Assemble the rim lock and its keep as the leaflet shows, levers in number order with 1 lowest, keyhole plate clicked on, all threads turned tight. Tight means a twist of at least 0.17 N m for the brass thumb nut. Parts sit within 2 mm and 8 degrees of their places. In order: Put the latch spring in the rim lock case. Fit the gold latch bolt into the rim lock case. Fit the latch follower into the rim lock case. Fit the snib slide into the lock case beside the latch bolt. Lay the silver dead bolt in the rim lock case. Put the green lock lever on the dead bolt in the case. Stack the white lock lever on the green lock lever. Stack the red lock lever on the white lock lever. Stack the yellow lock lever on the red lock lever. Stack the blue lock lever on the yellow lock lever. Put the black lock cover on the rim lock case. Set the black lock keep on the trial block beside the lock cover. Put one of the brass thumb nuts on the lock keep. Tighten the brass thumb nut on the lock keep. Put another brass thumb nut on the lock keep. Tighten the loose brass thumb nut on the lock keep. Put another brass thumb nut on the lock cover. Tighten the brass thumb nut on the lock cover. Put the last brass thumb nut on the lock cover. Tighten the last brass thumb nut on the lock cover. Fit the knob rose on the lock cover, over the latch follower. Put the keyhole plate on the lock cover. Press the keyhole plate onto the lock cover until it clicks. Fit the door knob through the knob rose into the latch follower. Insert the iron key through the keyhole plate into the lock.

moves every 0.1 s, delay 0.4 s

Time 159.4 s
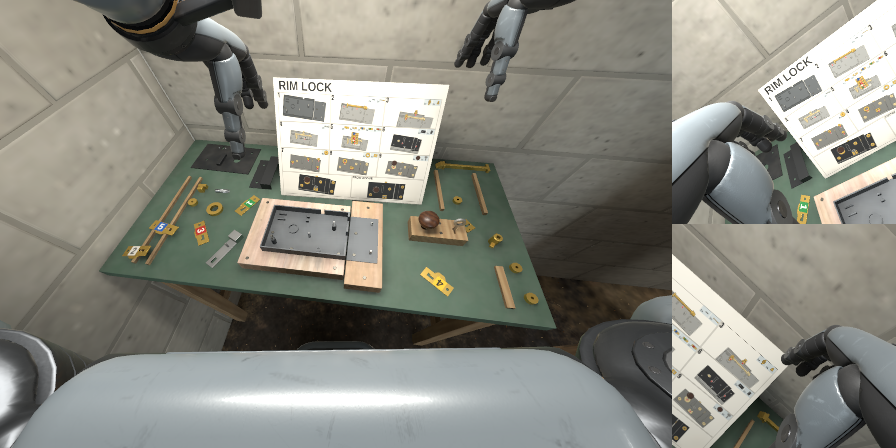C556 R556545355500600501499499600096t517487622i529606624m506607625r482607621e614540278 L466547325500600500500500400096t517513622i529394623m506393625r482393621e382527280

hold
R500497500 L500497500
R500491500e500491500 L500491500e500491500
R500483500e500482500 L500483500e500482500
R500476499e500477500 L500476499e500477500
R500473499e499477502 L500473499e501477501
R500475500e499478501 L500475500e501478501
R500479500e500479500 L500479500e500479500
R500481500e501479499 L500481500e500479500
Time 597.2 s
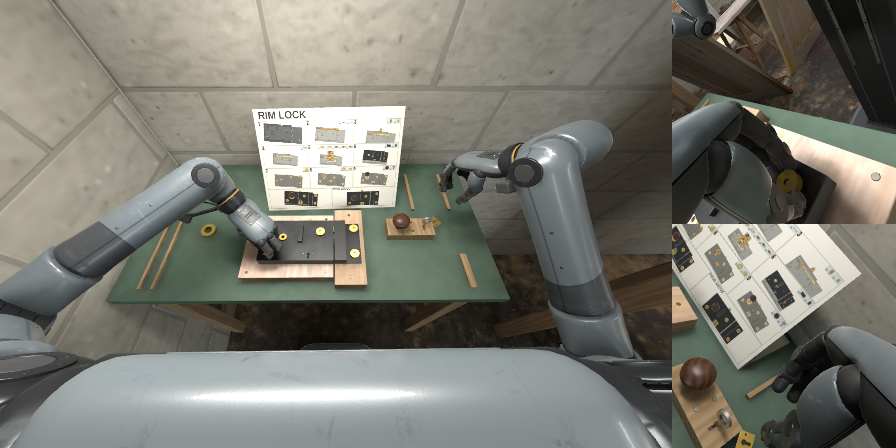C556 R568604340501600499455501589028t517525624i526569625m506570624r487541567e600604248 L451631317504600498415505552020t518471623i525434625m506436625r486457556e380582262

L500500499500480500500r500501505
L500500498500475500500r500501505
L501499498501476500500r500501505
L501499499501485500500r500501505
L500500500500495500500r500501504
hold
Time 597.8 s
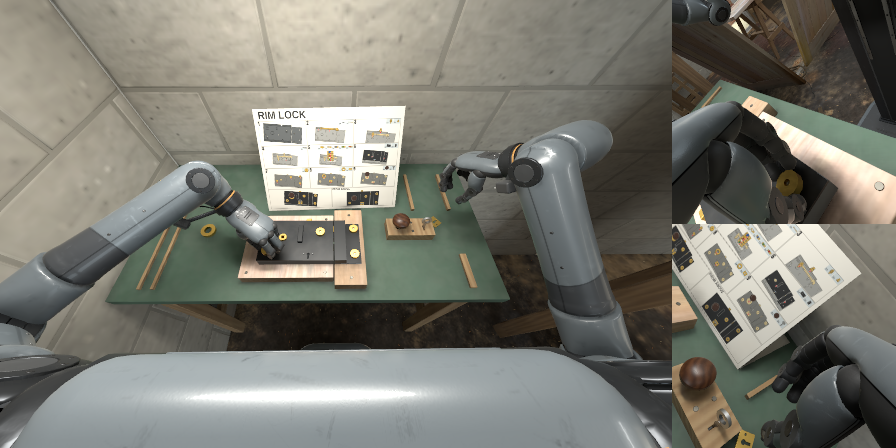C556 R568604340501600499455501589028t517525624i526569625m506570624r487540567e600604248 L451630317504600498408505538024t517473623i525432625m506433625r487458560e378582258

hold
L500500500t500499501i500504500m500503500
Lt500496501i499506500m500505500
Lt500496500i499506500m500505500
Lt500499500i500502500m500505500
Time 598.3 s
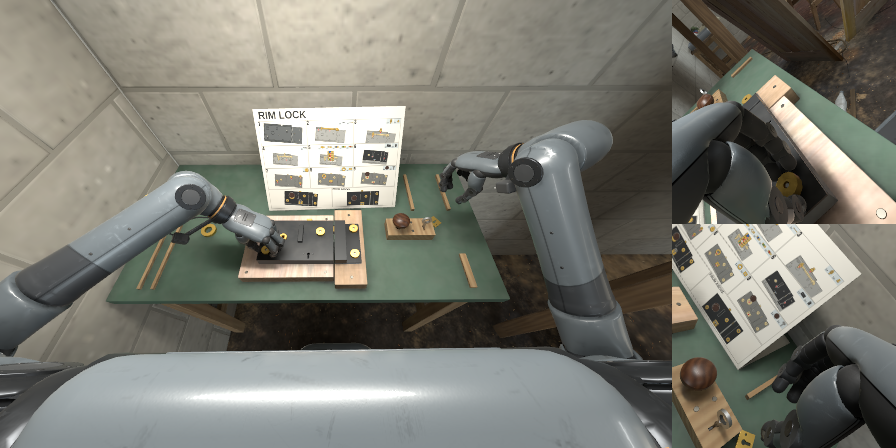C556 R568604340501600499455501589028t517525624i526569625m506570624r487540567e600604248 L452630317505600499401505516025t517474623i525433625m506433625r487460566e376580251

Lt501483495i499509497m500507497r500500499
Lt503467487i499516494m500514493r500500497
L500500500500501500500t506456477i498522490m500519489
L500500501500506500500t505458478r500500497
L500499501500511500500t505458478i498523490m500520489r500500497
L501499501500513500500t505459479r500500497
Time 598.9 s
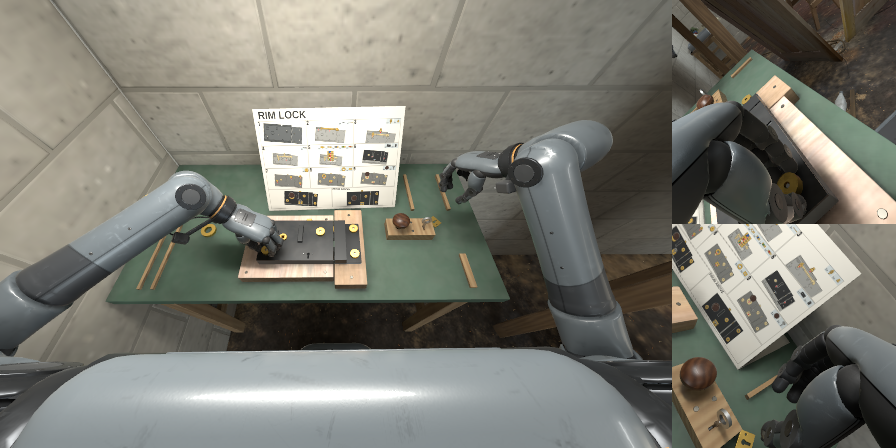C556 R568604340501600499455501589028t517525624i526569625m506570624r487541567e600604248 L452630317505600499401505516018t517472624i525437625m506438625r487460566e376580252

L501499500500514500500r500500497
L500499500500514500500
L500499500500514500500t502459479m500520490r500499497
L500499501500511500500
L500499501500507500500
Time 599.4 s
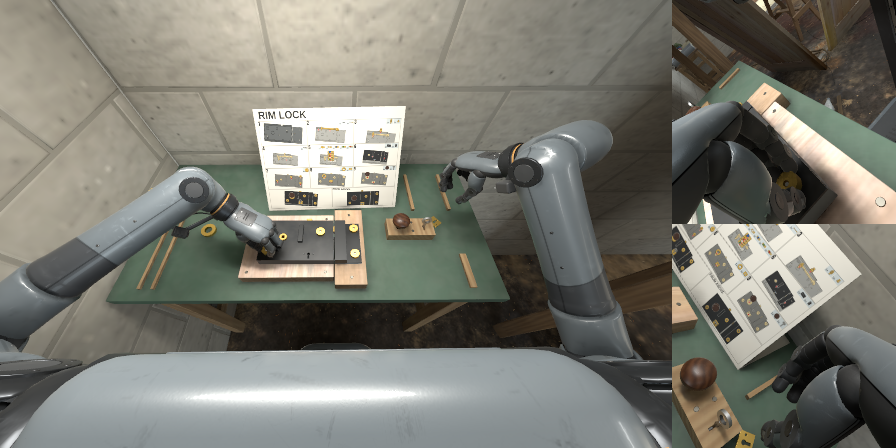C556 R568604340501600499455501589028t517525624i526569625m506570624r487540567e600604248 L452630317504600499404505529015t519469623i525438625m506439624r487460561e377581255

L500499500500505500500t501459479r500499499
L500499499500505500500
L500500500500505500500
L500500500500506500500
L500499499500509500500
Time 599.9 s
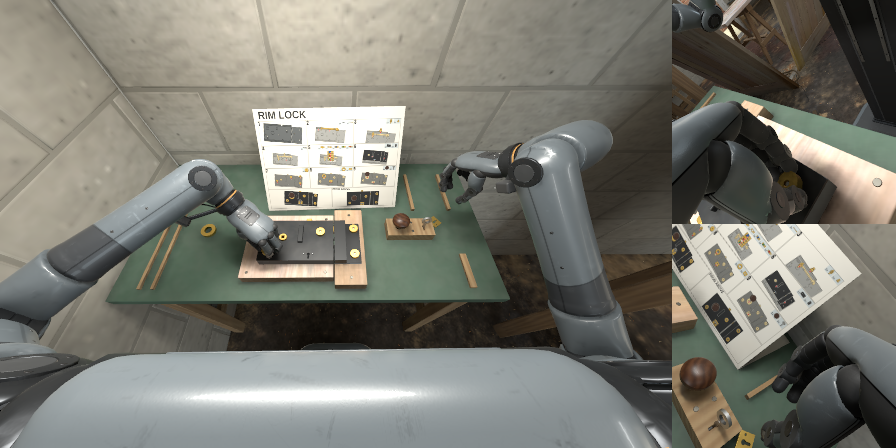C556 R568604340501600499455501589028t517525624i526569625m506570624r487541567e600604248 L451630317504600498412504548014t520469623i525438625m506439624r487459558e379582261

L500499500500512500500t500459479m500518490r500499499
L500500500500497500500
hold
hold
hold
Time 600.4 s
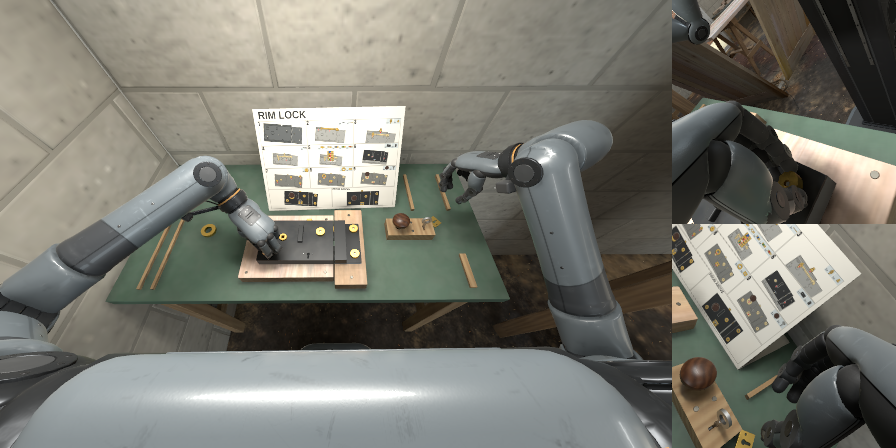C556 R568604340501600499455501589028t517525624i526569625m506570624r487540567e600604248 L452630317504600498418504557014t521469623i525438625m506440624r487458557e381582264

Lt499460479
L500500499500503500500
L499499499500508500500
L499499499500511500500
L500500500500496500500
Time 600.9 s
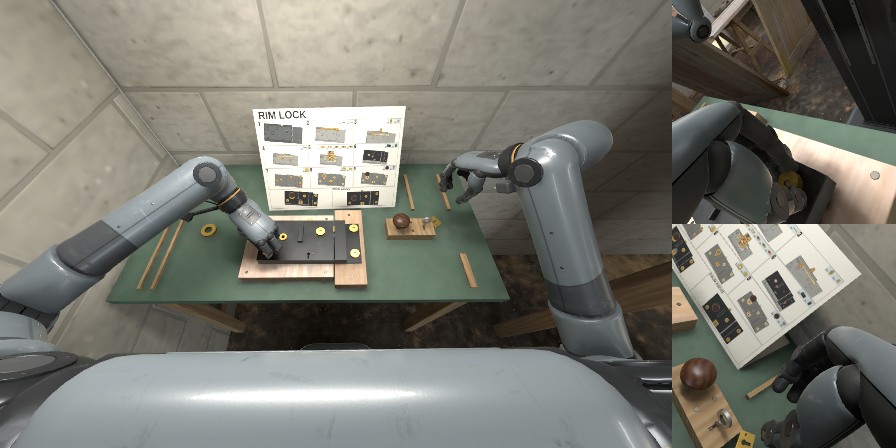C556 R569604340501600499455501589028t517525624i526569625m506570624r487540567e600604248 L452630317504600498416504555014t520469623i525437625m506439624r486457556e381582263

L500500500500492500500
hold
hold
hold
Lt499476491i499514495m500511495
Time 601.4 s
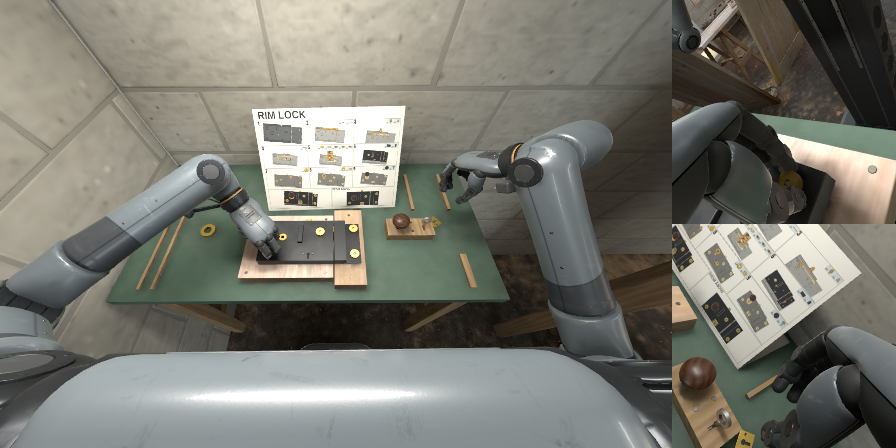C556 R568604340501600499455501589028t517525624i526569625m506570624r487541567e599604247 L451630317503600497419504558014t519469623i525437625m506439624r486457556e381582263

Lt500498500i500501500m500501500
Lt500501500i500499500m500499500
Lt500501500i500499500m500498500
Lt499501499i500499499
Lt499502500i500498500m500498500
Lt500503500i500496500m500496500
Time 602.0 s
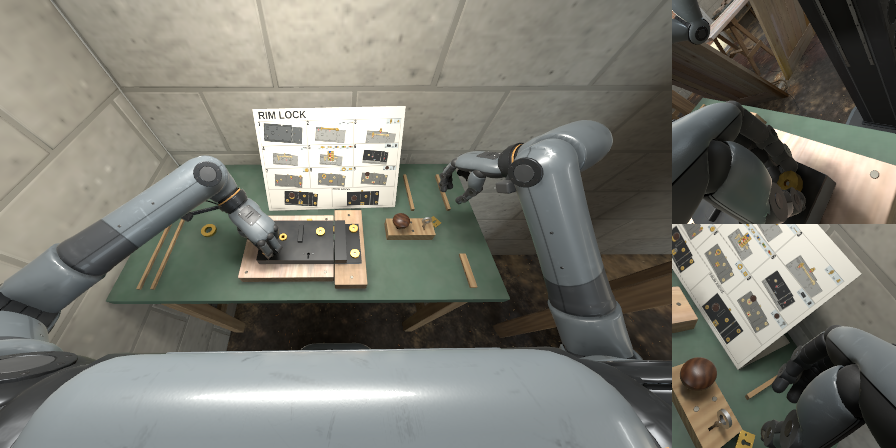C556 R568604340501600499455501589028t517525624i526569625m506570624r487541567e600604248 L452630317504600498417504556017t518470624i525436625m506438624r486457556e381582263

Li500497500
L500500499500495500500t500502500i500499500m500499500r500501503
L500500499500483500500t499500500i500501500r500501505
L500500499500474500500r500501505
L500500498500472500500t499499500r500501505
L500499499501477500500r500501505
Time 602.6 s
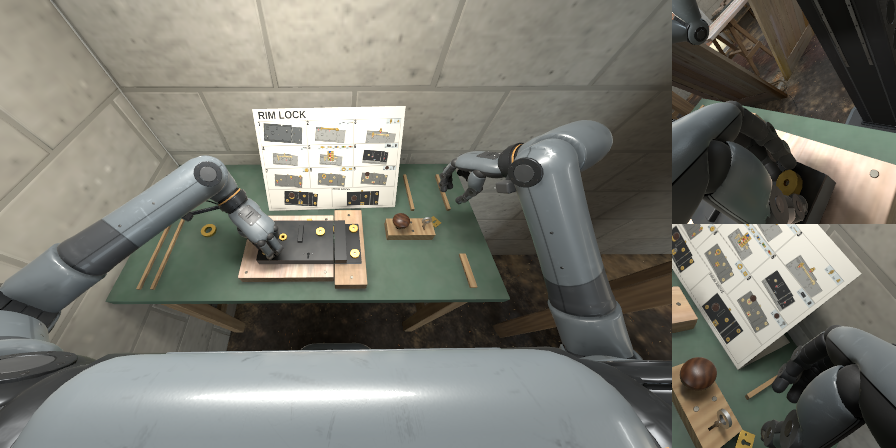C556 R568604340501600499455501589028t517525624i526569625m506570624r487541567e600604248 L452630317504600498417504555026t518474624i525432625m506433624r486457556e381582263

L500499500501489500500m500499500r500501504
L501500501500497500500r500501503
hold
hold
Lt500495500i499506500m500505500
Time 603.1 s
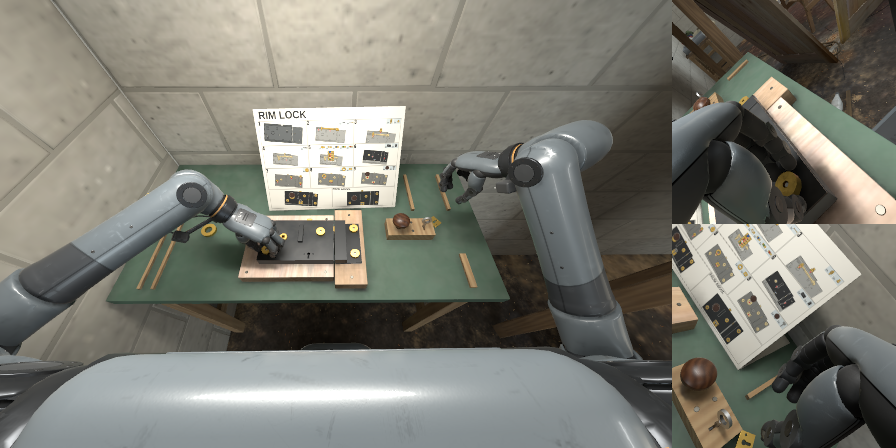C556 R569604340501600499455501589028t517525624i526569625m506570624r487540567e600604248 L452630317504600500401504517025t517474623i525433625m506433624r487459565e376580253

L500500499
Lt500501500i499506500m500505500
Lt500501500i500502499m500505500
Lt502484496i499509497m500506498r500500499
Lt504467488i499516494m500512494r500500497
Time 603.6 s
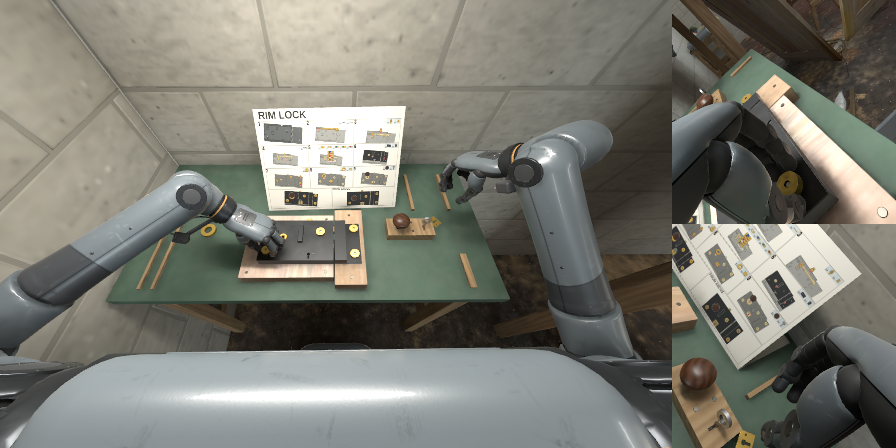C556 R569604340501600499455501589028t517525624i526569625m506570624r487541567e600604248 L452630317504600499401504516021t517472624i525436625m506435624r487460567e376580252

Lt504462484i498518493m500514492
Lt503468487i499517494m500512494r500500497
L500500500500503500500t504465485i498519493m500514493r500500497
L500500500500508500500t505462482i498521492m500516492r500500497
L500500500500512500500t506458478i498524490m500518490r500500497
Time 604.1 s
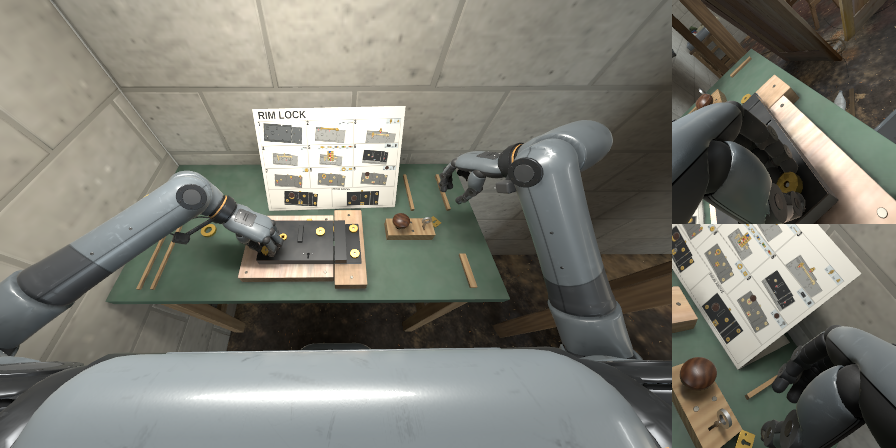C556 R569604340501600499455501589028t517525624i526569625m506570624r487541567e600604248 L452630317504600499401504516016t517471623i525438625m506439624r487460565e376580252

L500500500500514500500r500500497
L500499500500513500500t504459479
L500499499500509500500r500499498
L500499499500506500500
L500500499500505500500
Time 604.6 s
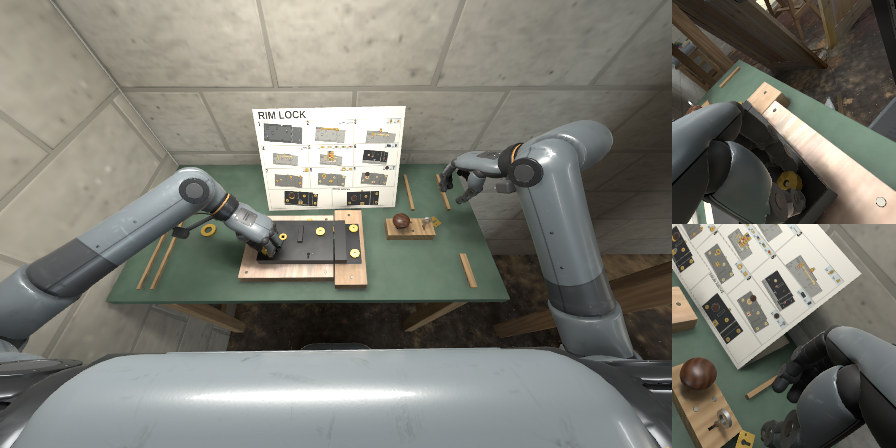C556 R569604340501600499455501589028t517525624i526569625m506570624r487541567e600604248 L452630317504600499404504528015t519469623i525437625m506439624r487460560e377581254

L500500499500505500500t502460479i498525489m500517491r500499499
L500499498500505500500
L500499498500507500500
L500499498500511500500
L500500499500500500500
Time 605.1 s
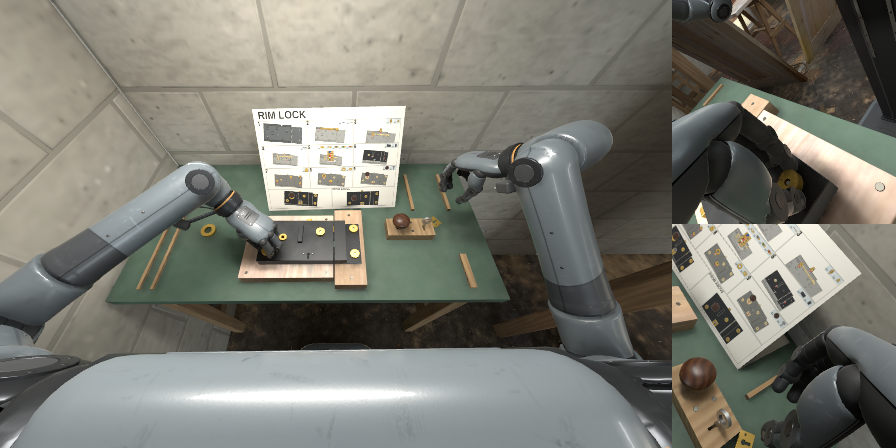C556 R568604340501600499455501589028t517525624i526569625m506570624r487540567e600604247 L452630317504600499409504542015t519469623i525437625m506440623r487459558e379582258

hold
hold
hold
hold
L500499498500501500500
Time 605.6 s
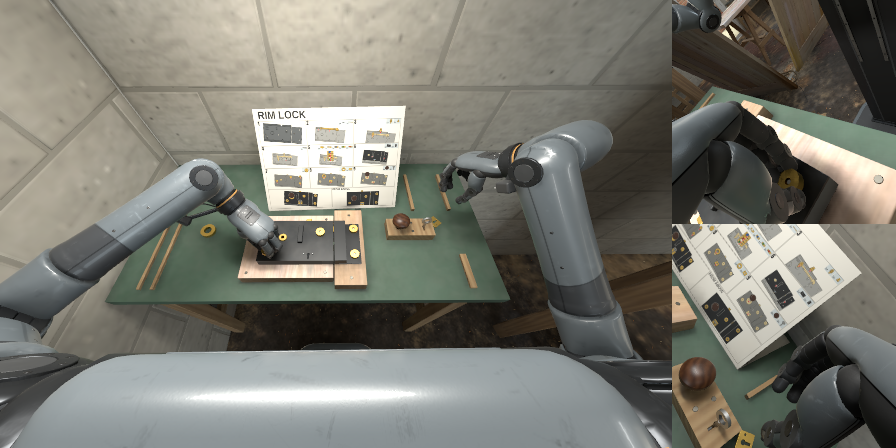C556 R568604340501600499455501589028t517525624i526569625m506570624r487541567e600604247 L452631317504600498411504546014t519469623i525436625m506441623r487458557e380582261

L499499498500506500500t501460480m500515492r500499499
L499499497500512500500
L499499497500514500500
L499499497500514500500
L499499497500509500500
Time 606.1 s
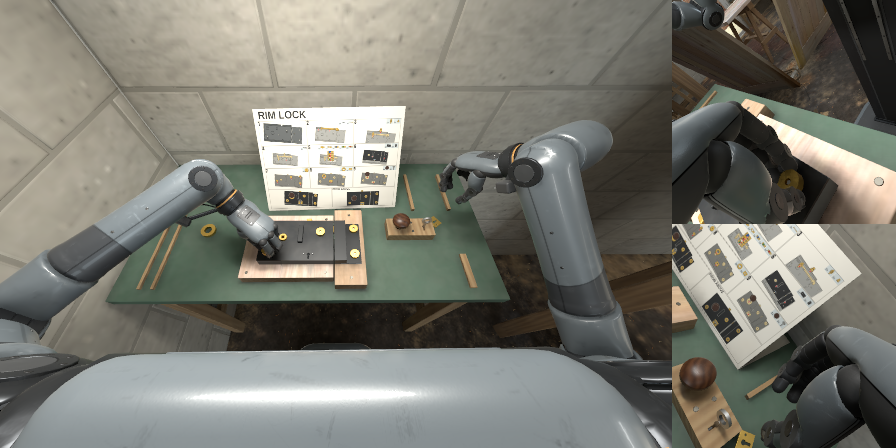C556 R568604340501600499455501589028t517525624i526569625m506570624r487541567e600604247 L452630317504600498412504547014t518469623i525436625m506440623r487458557e379582260

L500499499500499500500
hold
hold
hold
hold
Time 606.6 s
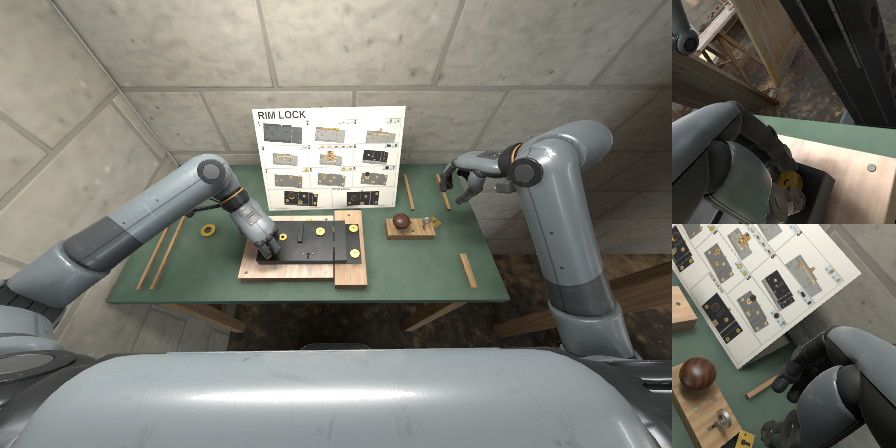C556 R568604340501600499455501589028t517525624i526569625m506570624r487541567e600604247 L451630317504600498422504562014t518469623i525437625m506440624r486457556e381583265

Lt500466484i498522491m500515493
Lt499485495i499509497m500506497
Lt500501500i500499500m500499500
Lt500501500i500499500
Lt500501500i500499500m500499500
Lt499501500i500498500m500498500
Lt500503500i500496500m500496500
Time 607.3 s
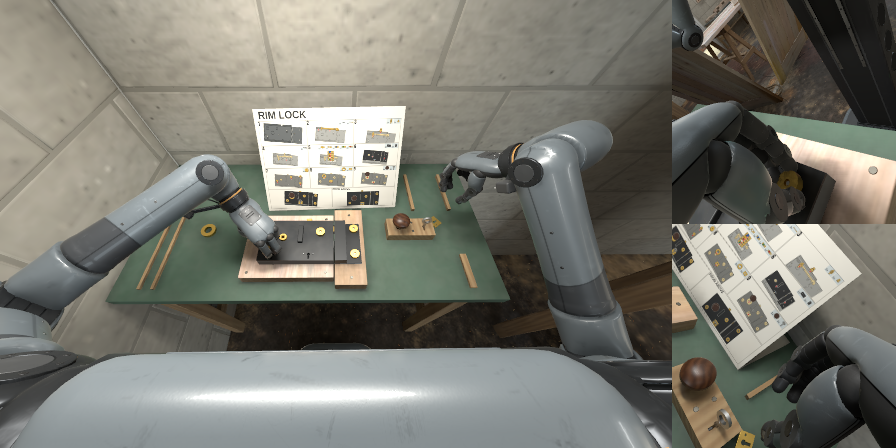C556 R568604340501600499455501589028t517525624i526569625m506570624r487541567e600604248 L452630317504600498420504560015t518469623i525437625m506439624r486457556e381583264

hold
L500500500500499500500r500500501
L500500500500489500500t499500500i500500499r500501505
L499500499500476500500i500501499
L499500498500470500500r500501505
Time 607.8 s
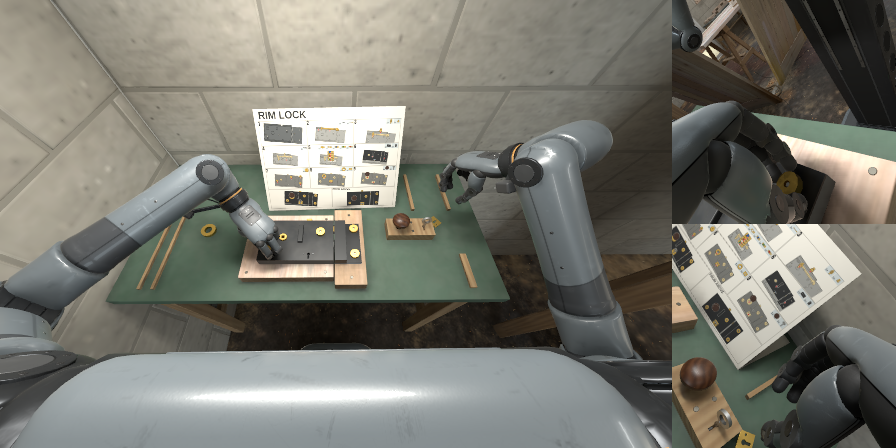C556 R569604340501600499455501589028t517525624i526569625m506570624r487541567e600604248 L452630317504600498420504560024t518474624i525432625m506435624r486457556e381583264

L500499498500469500500t499499500i500501500r500501505
L500499499500479500500r500501505
Lr500501504
hold
hold
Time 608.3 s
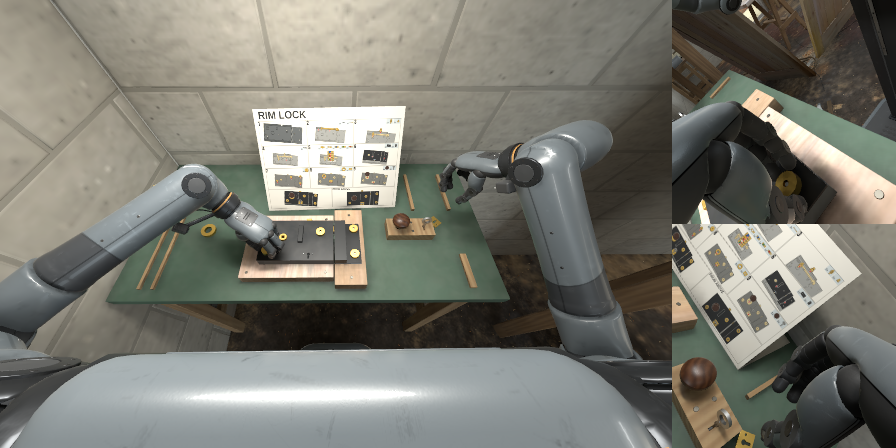C556 R569604340501600499455501589028t517525624i526569625m506570624r487540567e600604248 L451630317504600499404504529025t518474624i525432624m506433624r487458562e378581257

L500500500500500500500t500499500i500501500m500501500
Lt500495500i500504500m500504500
Li500504500
Lt500496500i500504500m500502500
Lt500496499i500502500
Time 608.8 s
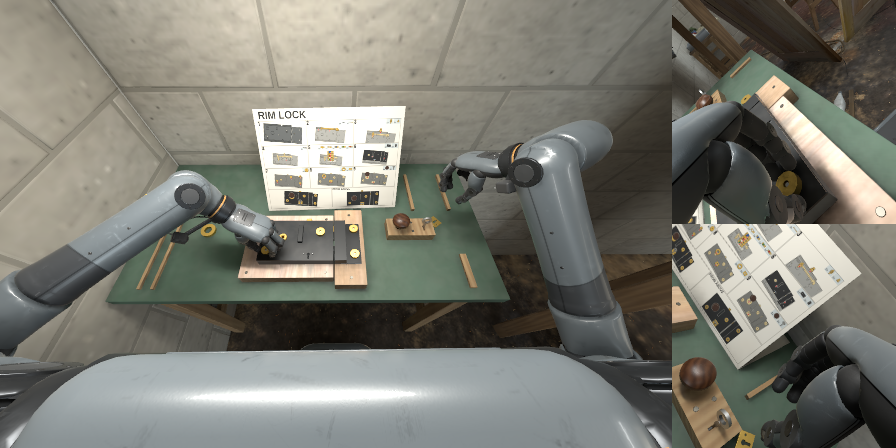C556 R568604340501600499455501589028t517525624i526569625m506570624r487541567e600604248 L451630317504600499401505516024t517473624i525433624m506433624r487460567e376580251

Lt502479493i499509497m500510496r500500498
Lt504464484i499517493m500517492r500500497
Lt506458478i498521491m500520490r500500497
Lt506460479r500500497
L501499500500505500500t506460479i498521492m500520490r500500497
L501499500500510500500r500500497
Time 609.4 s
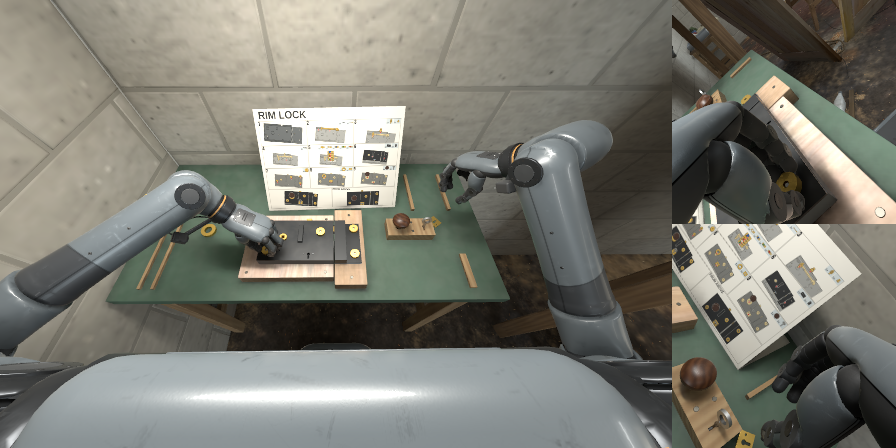C556 R569604340501600499455501589028t517525624i526569625m506570624r487541567e600604248 L451630317504600499401505516016t517469623i525437624m506436624r487460566e376580252

L501499500500513500500m500521490r500500497
L501499500500514500500
L501499500500514500500t503461479i498521491r500499497
L500499500500514500500
L500499500500514500500
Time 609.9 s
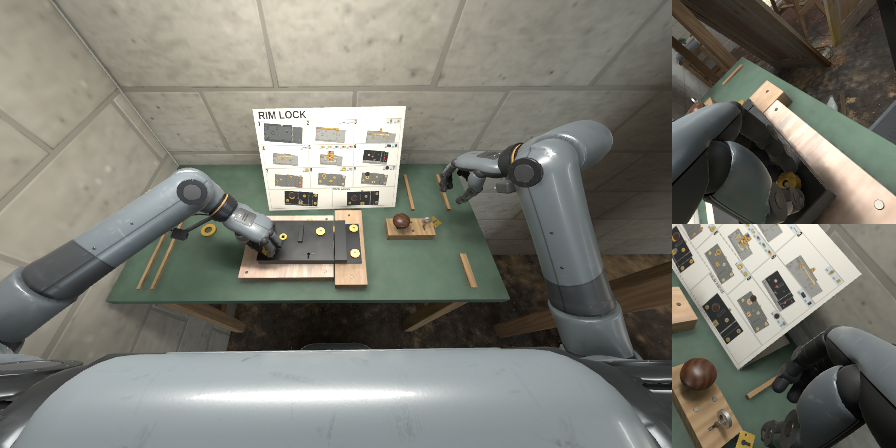C556 R569604340501600499455501589028t517525624i526569625m506570624r487541567e600604248 L451630317504600499403504525015t518468623i525437624m506437624r487460561e377580253

L501499500500514500500r500499499
L501499500500511500500
L500499500500508500500
L500500499500498500500t498461480r500499500
hold
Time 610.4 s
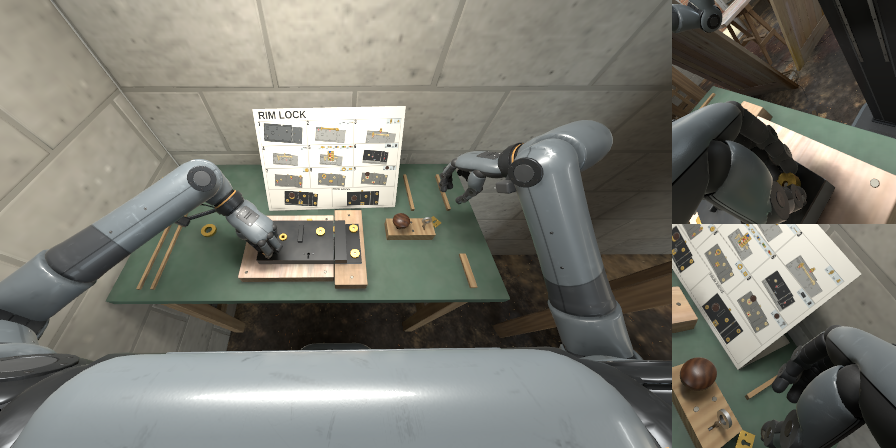C556 R569604340501600499455501589028t517525624i526569625m506570624r487541567e600604248 L451630317504600498413504549013t521467623i525438624m506437624r487459557e379582260

hold
hold
hold
Lt498475490i499512496m500512495
Lt499496499i500502499m500502499
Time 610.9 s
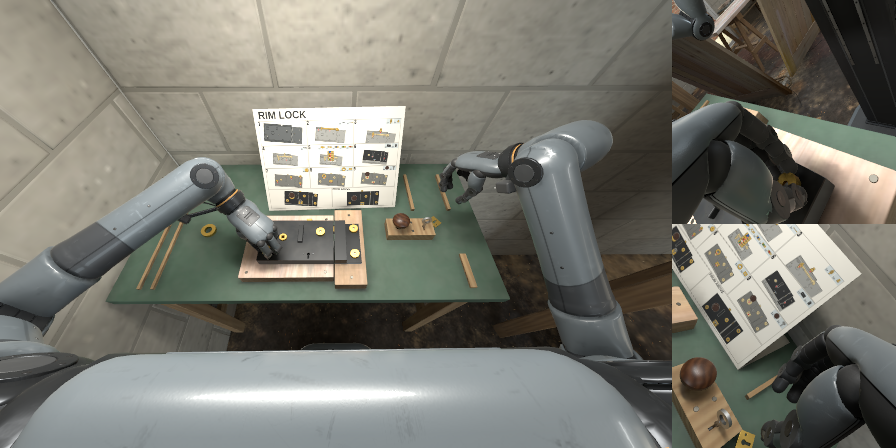C556 R569604340501600499455501589028t517525624i526569625m506570624r487540567e600604248 L451630317504600498415504552013t521467623i525438624m506437624r486457557e380582262

Lt500501500i500499500m500499500
L500500500t500501500i500499500m500499500
Lt500501500i500498500m500498500
Lt499501500i500498500m500498500
Lt498506500i501495500m500494500r500501503
Lt496507500r500501505
Lt496505500m500497500r500501505
Lt497501500m500501500r500501505
L500494500m500501500r500501504
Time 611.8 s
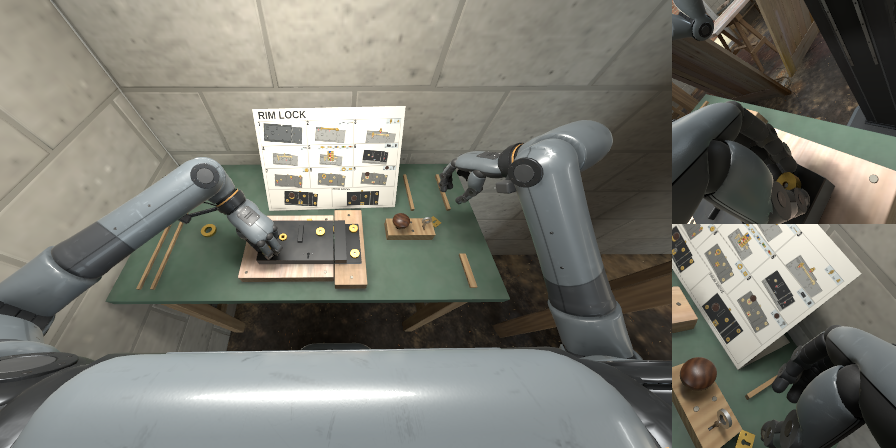C556 R569604340501600499455501589028t517525624i526569625m506570624r487540567e600604248 L451630317504600498415504553020t522471623i525435624m506434624r486457557e380582262

L500481500t499499500r500501504
L500475500
L500484500
hold
hold
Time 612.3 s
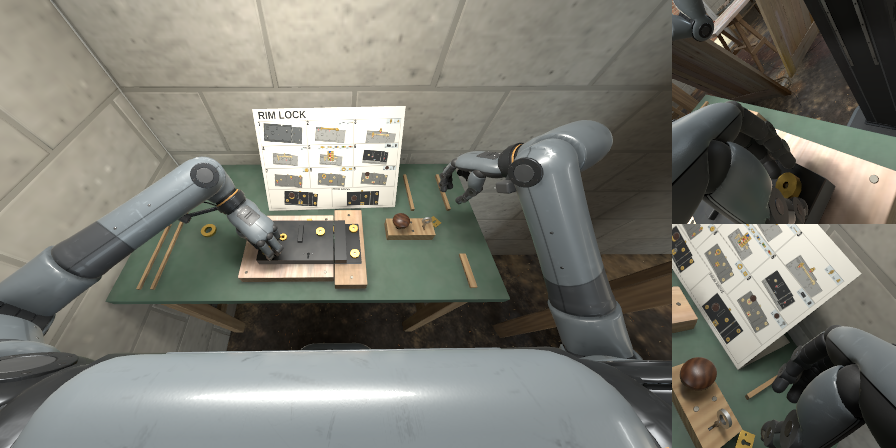C556 R568604340501600499455501589028t517525624i526569625m506570624r487541567e600604248 L451629317504600498415504553029t517476623i526431624m506431624r487459564e380582262

hold
Lt500502500i500496501m500502499
Lt500512502i501486503m500514490
Lt500525501i502474501m500523473
Lt500531498i503472498m500522463
Lt500525497i502479497m500508466
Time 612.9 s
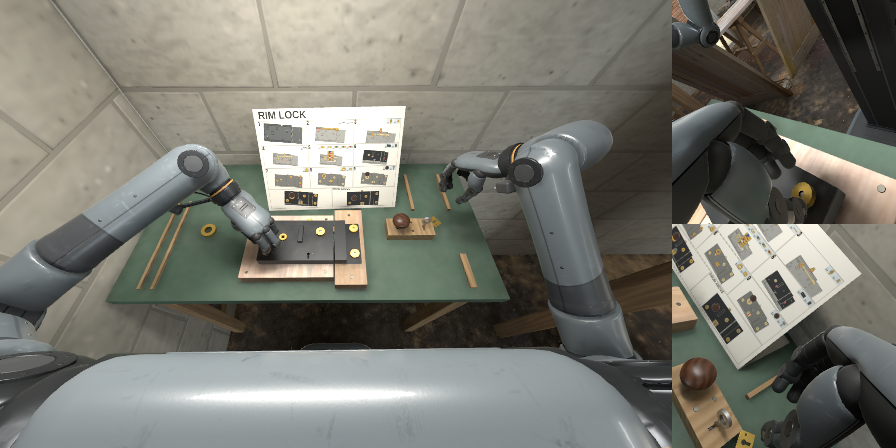C556 R569604340501600499455501589028t517525624i526569625m506570624r487541567e600604248 L451623317504600498415504553029t517476623i526431624m506431624r487460567e379579263

Lm500502482
Lm500501492
Lm500501495
Lt500493502i500502501
L489502506500499500500t500487502i499507501
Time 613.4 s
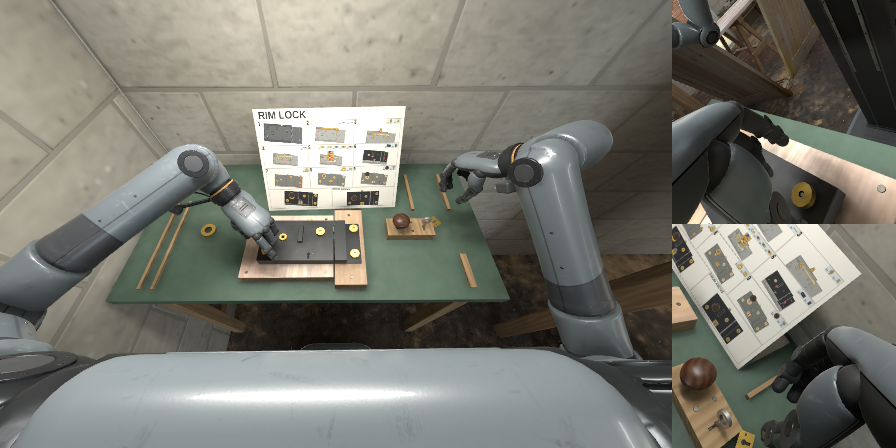C556 R569604340501600499455501589028t517525624i526569625m506570624r487541567e600604248 L451623317504600498415504553064t517508623i529398625m506456585r487460567e379580263

L474504513500497500500t500484499i499511501
L462505518500496501500t500488495i499511498
L456506521501496501500t500490489i499509494
L454506523501496501500t500489486i499510488
L453507523500495501500t500496493i499511486
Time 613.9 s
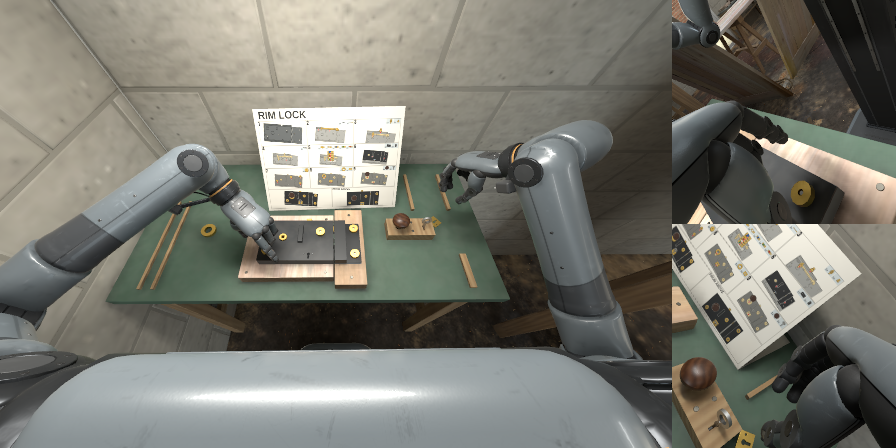C556 R568604340501600499455501589028t517525624i526569625m506570624r487540567e600604248 L449623318504600498415504553062t517506624i528400625m506456575r487460567e379579263

L453506523500495501500t500496494i500504493
L453506523501496501500t500499499i500502497
L454508523501496502500t501494498i500503500m500500499r500500499
L456511522501496502500t500500499i500500498m500500501r500501500
L465515517500496501500t500497500i500503499m500500499r500500499
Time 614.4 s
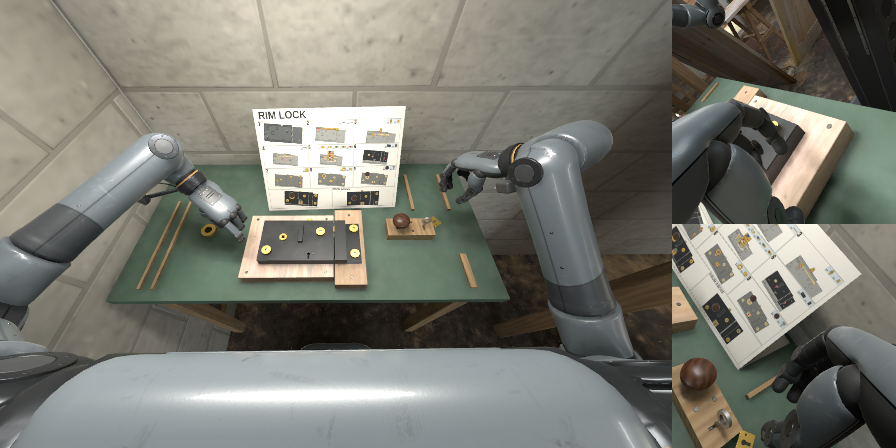C556 R569604340501600499455501589028t517525624i526569625m506570624r487541567e600604248 L426627330503600498411503545032t517487610i527420613m506456575r487460567e377576262

L476519512500497501500t500501500i500500499m500500501r500500501
L488514507501498501500
L496505502
hold
hold
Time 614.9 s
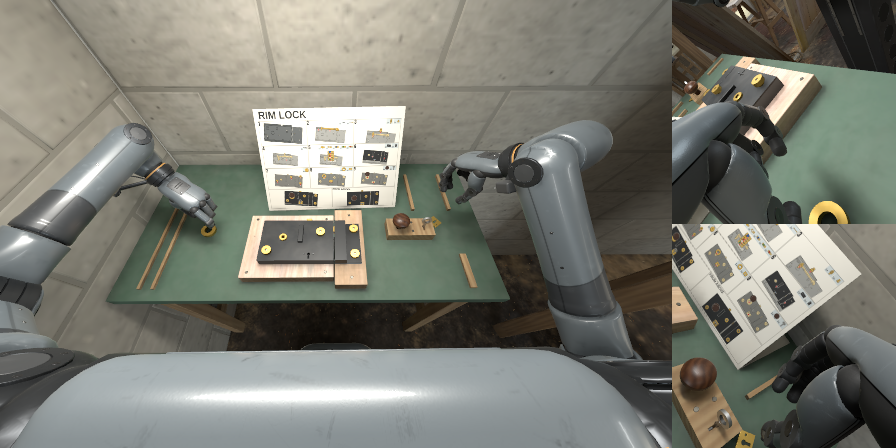C556 R569604340501600499455501589028t517525624i526569625m506570624r487541567e600604248 L403632341502600499408502538028t517484608i527423610m506456575r487460566e380576268

L500514502500500501500
L500527504
L500530504
L500526501
L500519499
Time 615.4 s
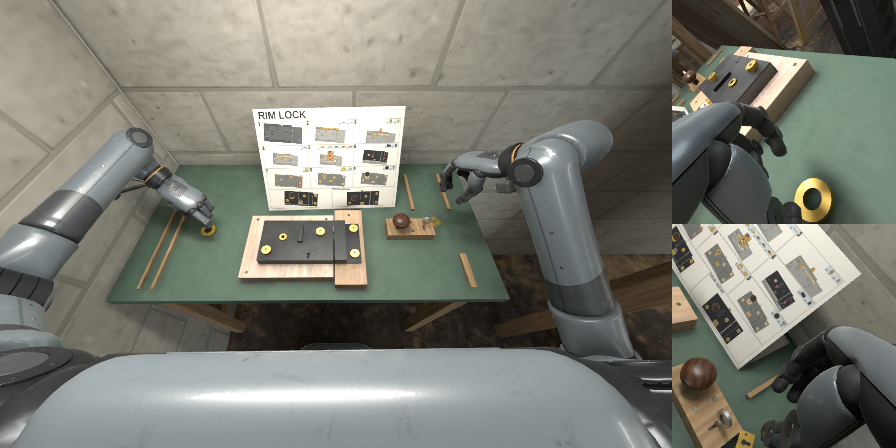C556 R568604340501600499455501589028t517525624i526569625m506570624r487540567e600604248 L399636343501600500407501537028t517484608i527423609m506456575r487460567e381577269

L500513499
L499507500
hold
hold
Lt500495500i500505500
